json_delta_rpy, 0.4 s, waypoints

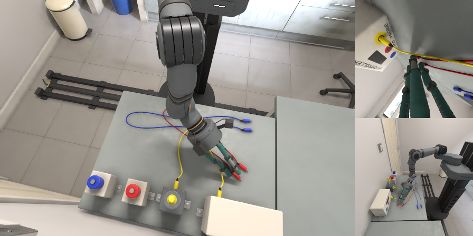R 608 266 36, 41 73 -54, -25 -48 -84, 26. Base. Camera 769 105 722, -41 -9 -91, -22 97 0

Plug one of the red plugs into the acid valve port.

{"arm": {"position": {"x": 5.0, "y": 10.7, "z": -16.7}, "rotation": {"roll": 0.0, "pitch": 0.0, "yaw": 0.3}, "grip": 0.00}, "base": {"forward": 0.0, "left": 0.1, "turn_left": 0.0}}
